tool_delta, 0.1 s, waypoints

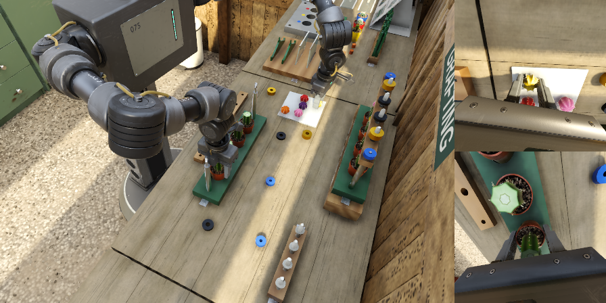R -30 796 568, 0 100 1, 86 0 -52, 51. L 347 825 902, 0 100 0, -59 0 -81, 29. Camera 847, 0 78 63, 100 0 0

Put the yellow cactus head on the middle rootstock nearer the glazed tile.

R500500500500499501513 L500500499499500500497
